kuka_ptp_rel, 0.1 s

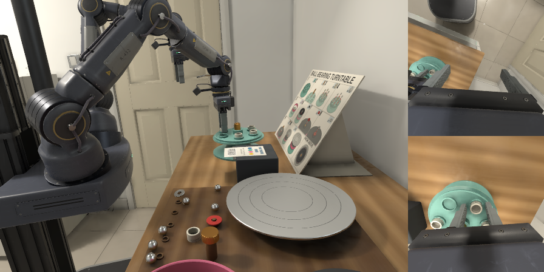R joints -34 59 -7 70 -13 62 43, 521 59 88, 0 0 -100, 11 99 0, 41. L joints -16 7 -13 98 -19 78 8, 402 264 266, 0 0 -100, 0 100 0, 110. Torso joints 466. Base. Camera 282 -843 329, 17 95 -28, 98 -20 -8

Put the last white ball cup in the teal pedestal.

R: PTP_REL {A1 -0.03, A2 -0.09, A3 0.00, A4 0.01, A5 0.01, A6 0.08, A7 0.00}
